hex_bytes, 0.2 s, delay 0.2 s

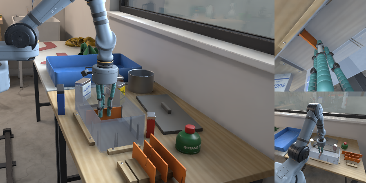R -111 504 1120, -1 100 0, 40 0 -92, 25. Base. Camera 554, 2 34 94, 100 -5 0

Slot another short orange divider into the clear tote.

7FC8007BB800800800BD7800800800
